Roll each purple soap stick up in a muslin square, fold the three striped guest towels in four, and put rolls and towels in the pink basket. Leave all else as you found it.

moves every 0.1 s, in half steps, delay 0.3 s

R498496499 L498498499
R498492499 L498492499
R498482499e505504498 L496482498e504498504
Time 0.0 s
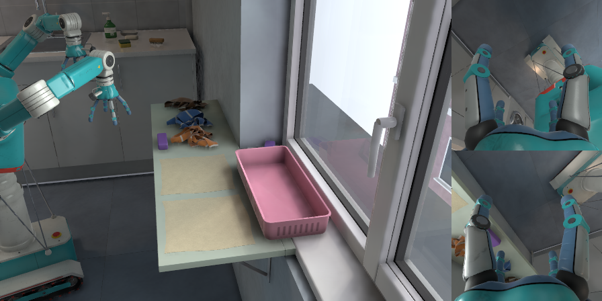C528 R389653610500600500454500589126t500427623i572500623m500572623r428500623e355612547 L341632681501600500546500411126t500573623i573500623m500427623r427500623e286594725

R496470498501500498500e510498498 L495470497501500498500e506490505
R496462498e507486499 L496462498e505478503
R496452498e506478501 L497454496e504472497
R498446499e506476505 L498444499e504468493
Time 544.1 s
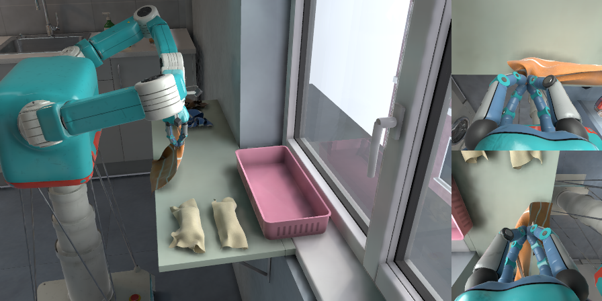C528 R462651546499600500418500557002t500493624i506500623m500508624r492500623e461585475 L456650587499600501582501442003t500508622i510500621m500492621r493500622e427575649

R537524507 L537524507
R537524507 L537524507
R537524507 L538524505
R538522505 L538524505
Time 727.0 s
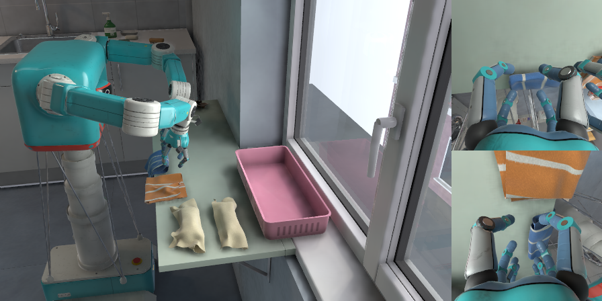C528 R452678570476597510422475558055t500466623i535500623m500535623r465500623e443606498 L448678598482597482582504443056t500535623i535500623m500465623r466500623e433613674

R500464496 L497464505
R497482496 L496482503
hold
hold
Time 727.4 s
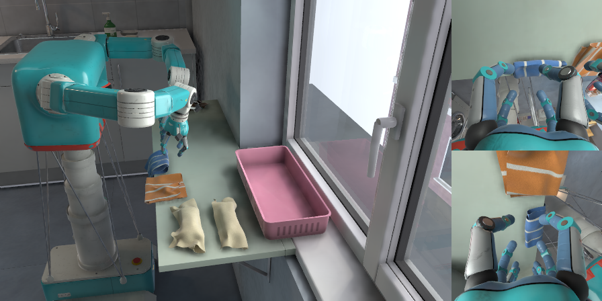C528 R452665568476597510422475558055t500466623i535500623m500535623r465500623e441598495 L448665600483597482582504443056t500535623i535500623m500465623r466500623e434605678

hold
R495506506501500498500t500504500i496500500m500496500r504500500 L496506498501500498500t500495500i496500500m500505500r504500500
R490514511t500505500i495500500m500495500r505500500 L493514496i495500500r505500500
R487522513500500496500t500505500r505500500 L489522495502500496500t500495500i495500500m500505500
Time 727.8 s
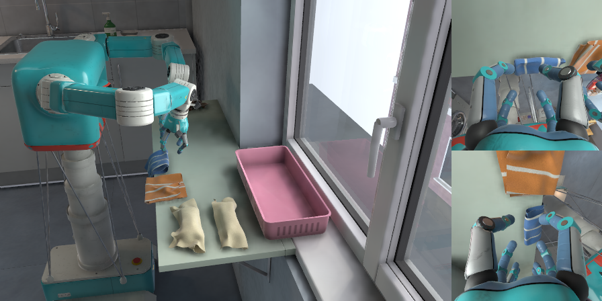C528 R452664567476597510422475558055t500466623i535500623m500535623r465500623e441598495 L448664601482597482582504443056t500535623i535500623m500465623r466500623e434605678

R486528515t500501500i499500500m500499500r501500500 L490526493500500496500t500499500i498500500m500502500r501500500
R483530516500500496500t500507498i491500497m500491497r510500497 L488528492500500496500t500493498i490500497m500510497r509500498
R482530518501500494500t500501500i498500500m500498500r502500500 L487530494500500496500t500499500i498500500m500502500r502500500
R484530519503500495500t500506498i491500497m500491497r509500497 L487530494500500496500t500494498i492500498m500508498r507500498
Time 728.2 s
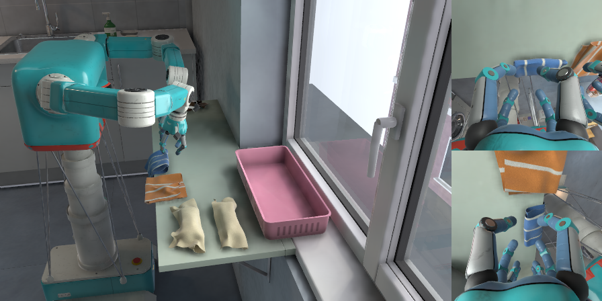C528 R451668569478597511422476557047t500470623i531500623m500531623r469500623e441600496 L447667600484597483582504443047t500530623i531500623m500470623r469500623e434606677

R485530517502500496500t500498501i502500501m500502501r498500501 L488528492500500496500t500502501i503500501m500497501r498500501
R487532512i502500501m500502501 L490530493502500496500
R491534509499500497500m500504502 L493534496
R494536504e504518509 L495536497501500498500
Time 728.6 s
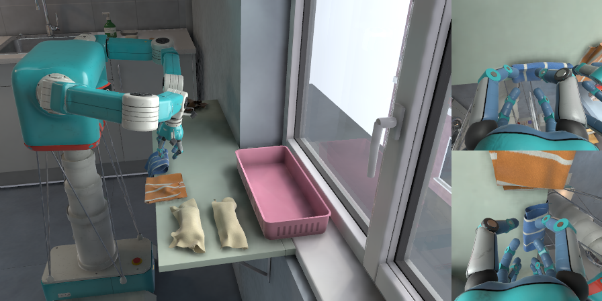C528 R448675573481598511421478557039t500474622i526500622m500526622r474500622e443604499 L445674598487598483582501443039t500526623i526500622m500475622r474500622e434609676

R495534502501500498500e502518505 L496536498
R496526498e501512503 L498526499
R496518498 L497518501
R497508501 L497508501
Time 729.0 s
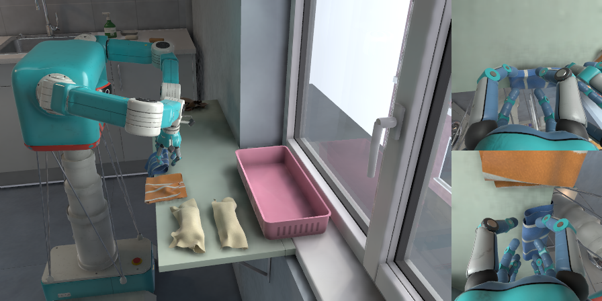C528 R446683575483598511421480557042t500472623i528500623m500528623r473500623e445608501 L443682597489598484582500443042t500528623i528500623m500472623r472500623e433613674

hold
hold
hold
hold
